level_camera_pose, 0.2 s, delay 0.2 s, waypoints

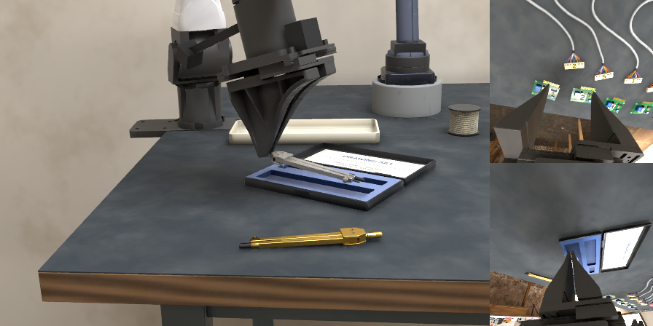R 11 196 695, 21 96 -17, 62 0 79, 3. L 499 124 585, 4 100 5, 100 -4 -5, 75. Camera 237, -1 29 96, 100 4 0
R503549424521596483562500579003 L625531396504600505600496495075

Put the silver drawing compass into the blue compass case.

R503552424521597484562500579000
